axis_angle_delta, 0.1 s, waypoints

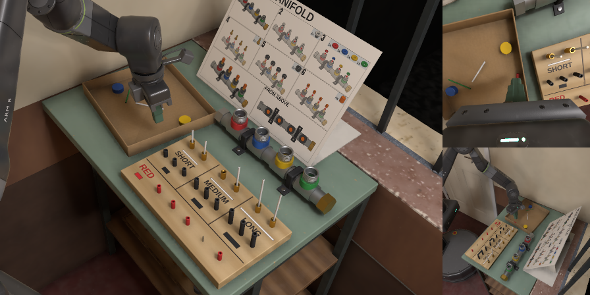R 638 44 71, 11 -7 -99, -57 -82 0, 0. Base. Camera -67 -443 855, 63 29 -72, 47 -88 7

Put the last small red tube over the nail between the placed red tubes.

position: 0.5 -0.4 -1.3; rotation: -0.42 -0.54 0.73 7.6
base: 0.0 0.1 -0.1
